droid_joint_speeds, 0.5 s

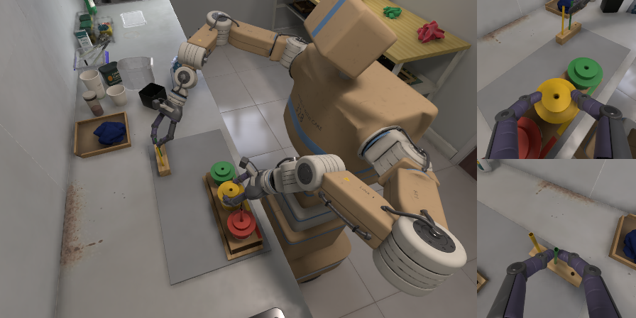R joints 109 36 -102 94 -48 -10 -151, 589 -163 965, 62 35 -71, 49 -87 0, 3, tips 0 -11 146, 0 8 147. L joints 122 45 -104 135 -48 -14 -136, 412 116 979, 49 -51 -70, -72 -70 0, 45, tips 0 31 146, 0 -30 146. Torso joints 410. Base. Camera 531 510 1614, -21 -60 -77, -94 33 0

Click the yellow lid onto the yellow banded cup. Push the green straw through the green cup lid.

[0.00, 0.00, 0.00, 0.00, 0.00, 0.00, 0.00, 1.00, 0.000, 0.000, 0.000, 0.000, 0.000, 0.000, -0.03, -0.02, -0.01, 0.00, 0.01, -0.04, 0.00, 0.77, 0.000, 0.000, 0.000, 0.000, 0.000, 0.000, 0.000, 0.000, 0.000, 0.000]
